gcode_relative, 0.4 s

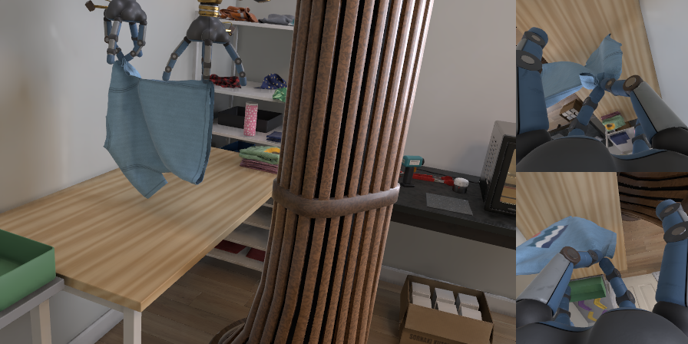R 248 258 1249, 0 0 -100, -91 40 0, 0, tips 0 -12 178, 115 0 177, 1 6 174, -116 0 177. L 478 428 1282, 0 0 -100, 63 78 0, 0, tips 0 11 177, 116 0 177, 0 -7 174, -128 0 172. Base. Camera -981 888 1427, 78 -54 -32, -54 -83 9

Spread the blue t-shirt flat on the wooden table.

G4 P0
